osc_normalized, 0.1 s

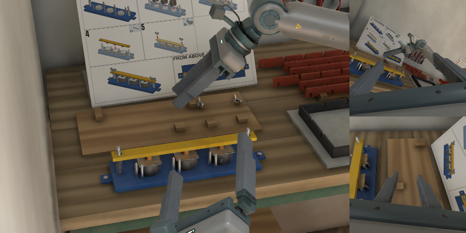R 762 5 86, 39 58 -72, 81 -59 -3, 49. L 436 194 190, 72 -68 14, -58 -50 64, 128. Base. Camera -111 658 740, 68 -50 -54, -60 -80 -1

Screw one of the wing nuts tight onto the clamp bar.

[0.038, -0.124, -0.021, 0.034, -0.028, 0.080, 0.23, 0.000, -0.002, 0.000, 0.000, 0.000, 0.000, -1.00, 0.000, 0.000, 0.000]
